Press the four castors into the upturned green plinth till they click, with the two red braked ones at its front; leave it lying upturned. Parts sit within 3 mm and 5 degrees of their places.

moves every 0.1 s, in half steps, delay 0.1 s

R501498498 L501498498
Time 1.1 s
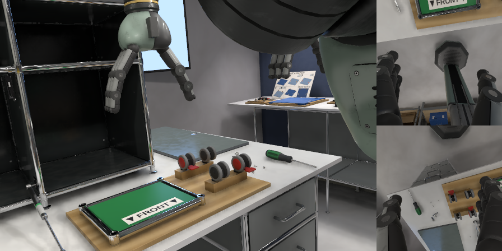C510 R571506436500600500410500456126t500425645i523574647m500574647r477574647e644424420 L484512387500600499590501543126t500576645i523426647m500426647r477426647e456425319

B502497502
B507490506
R504500500 B514480512
B521470517
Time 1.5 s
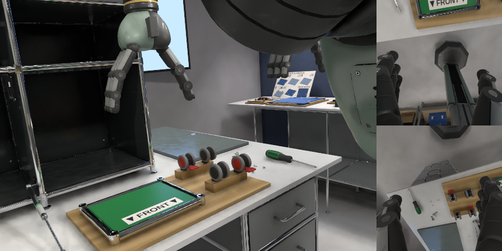C510 R570505437500600500411500455126t500425645i523574647m500574647r477574647e644424423 L484511387500600499590500544126t500576645i523426647m500426647r477426647e457425320

B528461522
B532455526
B535451529
B536450530
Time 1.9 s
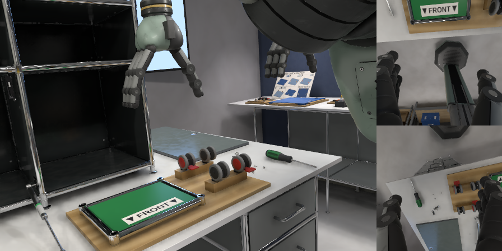C510 R573506457500600500414500449126t500425645i523574647m500574647r477574647e646424444 L490511401500600499586501551126t500576645i523426647m500426647r477426647e467425330

B537450530
B536451529
B532455527
B528460524
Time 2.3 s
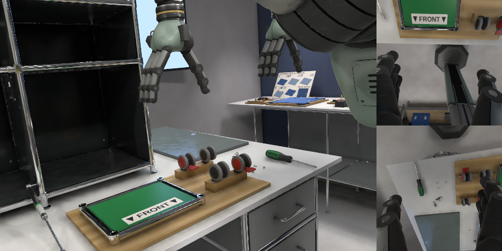C510 R572506480500600500419500441126t500425645i523574647m500574647r477574647e647424474 L495511416500600499581501558126t500576645i523426647m500426647r477426647e478425343

L502498494 B524467519
B517476514
B509486508
hold
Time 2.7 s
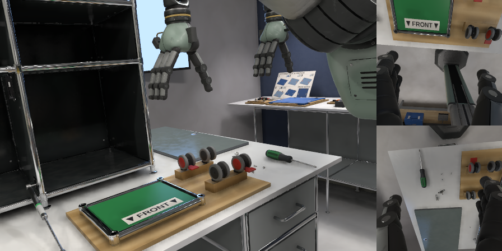C510 R572506494500600499422499437126t500425645i523574647m500574647r477574647e646424493 L498511427500600498578501563126t500576645i523426647m500426647r477426647e486425352

hold
hold
hold
hold
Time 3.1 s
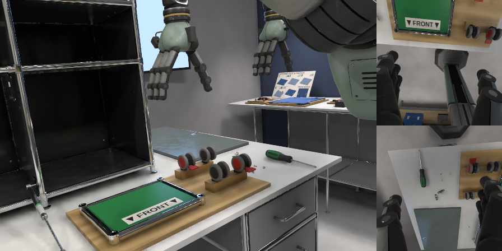C510 R571505492500600500422500437126t500425645i523574647m500574647r477574647e646424495 L498511424500600499578500563126t500576645i523426647m500426647r477426647e486425352

hold
hold
hold
hold
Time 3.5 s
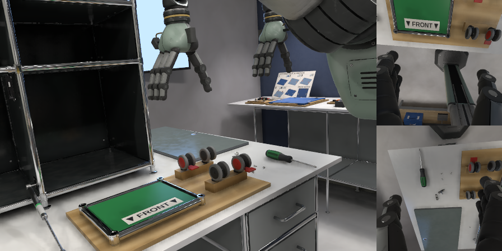C510 R571506494500600499422500437126t500425645i523574647m500574647r477574647e646424495 L498512426500600499578501563126t500576645i523426647m500426647r477426647e486425353

hold
L509506508t500497500i500503500m500503500r500503500
L518516522t500494500i500506500m500506500r500506500
L529524537502500501500t500491500i500509500m500509500r500509500
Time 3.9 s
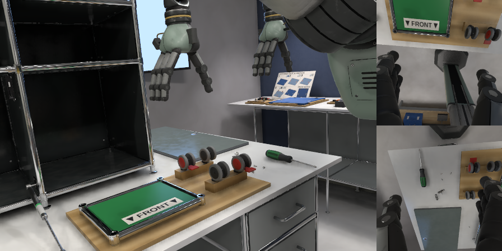C510 R571506493500600500422500437126t500425645i523574647m500574647r477574647e646424495 L499513427500600499578500563126t500574645i523428647m500428647r477428647e486425354

L539530547t500490500i500510500m500510500r500510500
L546538551502500501500t500490500i500510500m500510500r500510500
L548540555t500492500i500510500m500510500r500510500
L548540555504500501500t500494500i500511500m500511500r500511500e513506575
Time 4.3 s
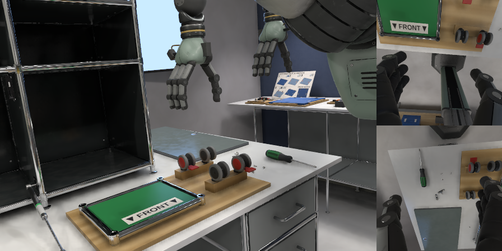C510 R571506493500600500422500437126t500425645i523574647m500574647r477574647e646424495 L507520437499600499578501563105t500563645i523440647m500440647r477440647e486426366

L547540556t500494500i500511500m500511500r500511500
L549542558503500503500t500494500i500511500m500511500r500511500
L549542558t500492500i500504500m500504500r500504500
L550542556504500501500t500492499i500504500m500504500r500504500
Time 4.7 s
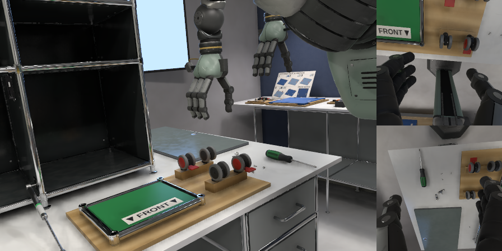C510 R571506493500600500422500437126t500425645i523574647m500574647r477574647e646424495 L518530451498600501578501563086t500556646i523453647m500453647r477453647e490428384

L548542555t500491499
L544542554t500498500i500503500m500503500r500503500
L541542548504500501500t500486499i500510499m500510499r500510499
L534544538t500499500i500501500m500501500r500501500
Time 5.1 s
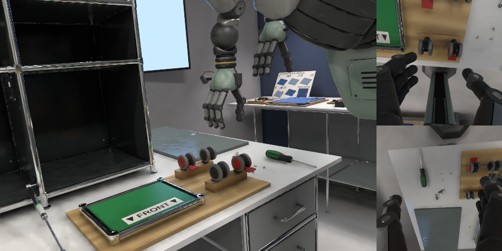C510 R571506493500600500422500437126t500425645i523574647m500574647r477574647e646424495 L527539463497600503578501563076t500549645i523456647m500456647r477456647e496433400

L524546527t500498500e520526545
L513542513
L505532504
L501516498
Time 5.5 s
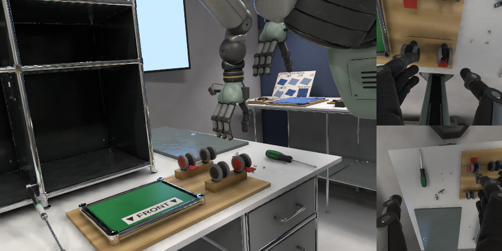C510 R572506494500600500422500437126t500425645i523574647m500574647r477574647e646424495 L532549469497600504578500563071t500546645i523457647m500457647r477457647e500439410

hold
hold
hold
hold
hold
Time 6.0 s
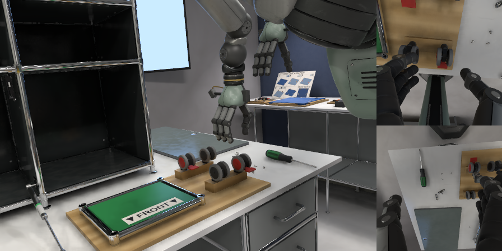C510 R571506493500600500422500437126t500425645i523574647m500574647r477574647e646424495 L532550469497600504578500563072t500546645i523457647m500457647r477457647e500440411

hold
L499498494
hold
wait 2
L506512499t500497500i500503500m500503500r500503500
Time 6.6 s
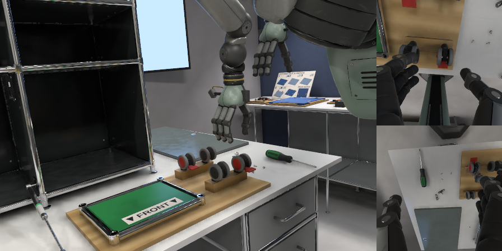C510 R571506493500600500422500437126t500425645i523574647m500574647r477574647e646424495 L532550469497600504578500563072t500546645i523457647m500457647r477457647e499440411

L512530502t500495500i500505500m500505500r500505500
L517548504499500502500
L519560505t500495500i500505500m500505500r500505500
L515562504t500495500i500505500m500505500r500505500
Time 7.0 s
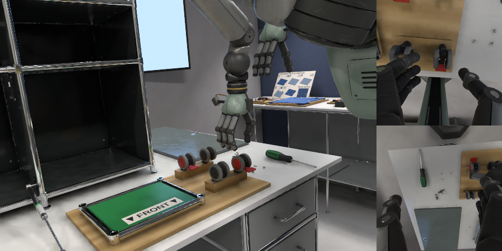C510 R571506493500600500422500437126t500425645i523574647m500574647r477574647e646424495 L535558470496600503578501563064t500542645i523461647m500461647r477461647e501444415

L504560501t500495500i500505500m500505500r500505500
L498550499t500495500i500505500m500505500r500505500
L500538497t500495500i500505500m500505500r500505500
L500520497t500495500i500505500m500505500r500505500
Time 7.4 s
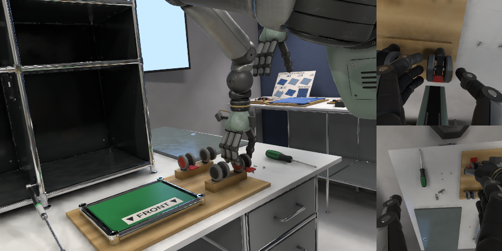C510 R571506494500600500422500437126t500425645i523574647m500574647r477574647e646424495 L536571471496600503578501563053t500537645i523466647m500466647r477466647e502453420

Lt500495500i500505500m500505500r500505500
Lt500495500i500506500m500506500r500506500
Lt500494500i500506500m500506500r500506500
Lt500494500i500506500m500506500r500506500
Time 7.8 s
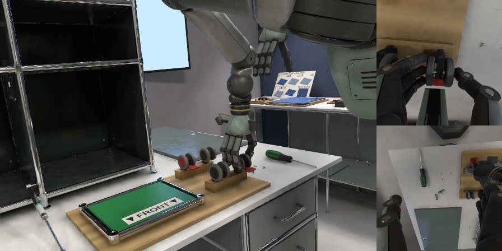C510 R571506493500600500422500437126t500425645i523574647m500574647r477574647e646424495 L536572471496600503578501563042t500532645i523472647m500472647r477472647e502455421

Lt500494500i500506500m500506500r500506500
Lt500493498i500504499m500504499r500504499
Lt500479493i500510497m500510497r500510497
Lt500466485i500517494m500517494r500517494
Lt500463482i500520493m500519493r500519493
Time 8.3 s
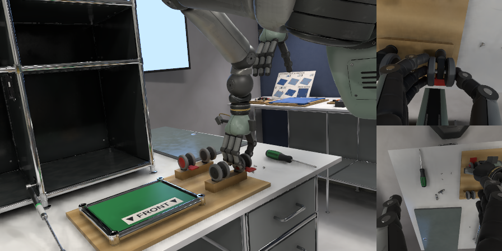C510 R571506493500600500422500437126t500425645i523574647m500574647r477574647e646424495 L536572471496600503578501563037t500529645i523475647m500475647r477475647e502455421

Li500521493m500521493r500520493
Lt500464483r500521493
L500496497
L500482497
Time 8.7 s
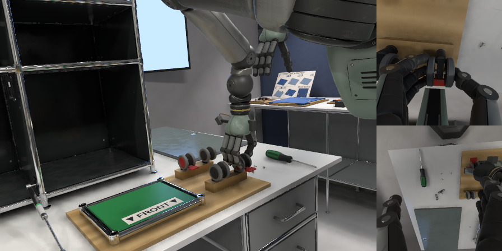C510 R571506493500600500422500437126t500425645i523574647m500574647r477574647e646424495 L536572471496600503578501563035t500528644i523475647m500475647r477476647e502455421

L500462497
L500440497
L499426494e503450477
L491420482
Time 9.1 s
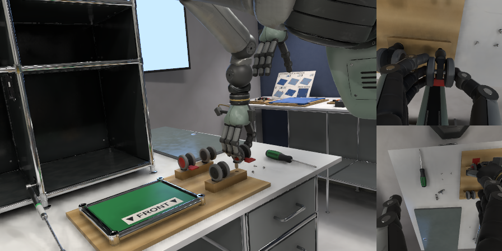C510 R571506494500600500422500437126t500425645i523574647m500574647r477574647e646424495 L536563471496600504578501563035t500528644i523475647m500475647r477476647e501450419

L480428468
L463452447498502499500
L448476427497502497500
L442492416497500497500
